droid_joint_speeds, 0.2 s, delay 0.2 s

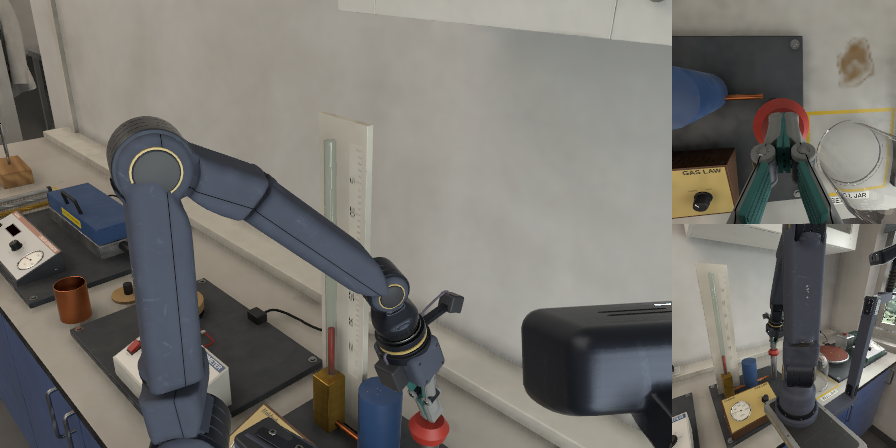R joints 38 -5 19 138 5 27 156, 412 -99 1060, 34 -11 -93, 1 -99 12, 0. Camera -118 -492 1632, 61 67 -42, 74 -67 0

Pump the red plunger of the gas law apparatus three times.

[-0.01, -0.35, -0.10, -0.37, 0.12, 0.72, -0.12, 0.99]
